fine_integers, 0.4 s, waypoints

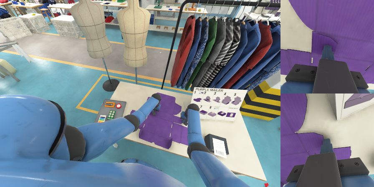R 585 -212 21, 1 0 -100, 0 -100 0, 0. L 588 62 22, 0 -1 -100, -1 -100 1, 0. Camera 98 24 882, 60 21 -77, 33 -94 0
58508,-21186,2119,31402,-44,79,0,58832,6186,2169,31304,-134,43,0

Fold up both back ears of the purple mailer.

58468,-17973,6119,31579,-79,41,0,58836,6238,1169,31234,-96,8,44
